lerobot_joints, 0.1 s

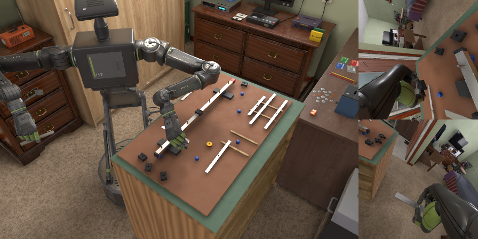R joints 90 88 -87 126 82 -57 16, 404 -312 1011, 0 0 -100, 91 42 0, 3, tips 17 33 107, 18 58 108, 6 45 63, -10 43 55, -22 42 51. L joints 69 61 -74 122 31 -86 31, 497 318 985, 16 58 -80, -96 27 0, 14, tips 15 -26 124, 15 -65 125, 6 -46 63, -10 -42 56, -22 -42 51. Torso joints 435. Base. Camera 1304 229 1926, -71 7 -70, 12 99 -3
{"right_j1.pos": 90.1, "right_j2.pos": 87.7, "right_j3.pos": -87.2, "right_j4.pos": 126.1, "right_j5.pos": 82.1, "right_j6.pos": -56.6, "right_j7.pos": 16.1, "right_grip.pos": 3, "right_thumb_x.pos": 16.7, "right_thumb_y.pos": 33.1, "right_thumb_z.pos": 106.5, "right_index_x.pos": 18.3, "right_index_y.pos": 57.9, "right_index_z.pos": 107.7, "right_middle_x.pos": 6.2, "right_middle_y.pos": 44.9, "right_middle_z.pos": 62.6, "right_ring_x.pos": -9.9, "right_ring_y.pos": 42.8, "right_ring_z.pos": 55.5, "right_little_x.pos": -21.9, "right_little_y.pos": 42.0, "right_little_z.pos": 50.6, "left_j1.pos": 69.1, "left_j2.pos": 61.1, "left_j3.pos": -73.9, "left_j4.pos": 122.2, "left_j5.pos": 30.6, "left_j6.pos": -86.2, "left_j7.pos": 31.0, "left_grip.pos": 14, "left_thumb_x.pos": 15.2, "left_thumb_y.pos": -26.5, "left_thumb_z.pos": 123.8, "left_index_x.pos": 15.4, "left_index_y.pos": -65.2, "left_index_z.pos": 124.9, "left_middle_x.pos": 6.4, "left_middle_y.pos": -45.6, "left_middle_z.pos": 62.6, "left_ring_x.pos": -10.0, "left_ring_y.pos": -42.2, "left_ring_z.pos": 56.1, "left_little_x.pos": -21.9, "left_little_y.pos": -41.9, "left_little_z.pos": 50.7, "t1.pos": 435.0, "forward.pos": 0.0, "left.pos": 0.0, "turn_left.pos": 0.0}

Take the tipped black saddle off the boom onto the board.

{"right_j1.pos": 90.1, "right_j2.pos": 87.8, "right_j3.pos": -87.2, "right_j4.pos": 126.2, "right_j5.pos": 82.1, "right_j6.pos": -56.6, "right_j7.pos": 16.1, "right_grip.pos": 0, "right_thumb_x.pos": 15.9, "right_thumb_y.pos": 36.1, "right_thumb_z.pos": 104.5, "right_index_x.pos": 19.4, "right_index_y.pos": 51.8, "right_index_z.pos": 104.3, "right_middle_x.pos": 6.2, "right_middle_y.pos": 44.7, "right_middle_z.pos": 63.2, "right_ring_x.pos": -10.0, "right_ring_y.pos": 43.0, "right_ring_z.pos": 55.2, "right_little_x.pos": -21.6, "right_little_y.pos": 42.1, "right_little_z.pos": 50.7, "left_j1.pos": 68.0, "left_j2.pos": 57.2, "left_j3.pos": -78.3, "left_j4.pos": 121.1, "left_j5.pos": 21.4, "left_j6.pos": -92.6, "left_j7.pos": 33.9, "left_grip.pos": 0, "left_thumb_x.pos": 15.6, "left_thumb_y.pos": -33.8, "left_thumb_z.pos": 122.3, "left_index_x.pos": 16.1, "left_index_y.pos": -58.6, "left_index_z.pos": 123.1, "left_middle_x.pos": 6.4, "left_middle_y.pos": -45.2, "left_middle_z.pos": 63.0, "left_ring_x.pos": -10.5, "left_ring_y.pos": -41.7, "left_ring_z.pos": 56.9, "left_little_x.pos": -21.5, "left_little_y.pos": -41.9, "left_little_z.pos": 50.6, "t1.pos": 435.4, "forward.pos": 0.0, "left.pos": 0.0, "turn_left.pos": 0.0}
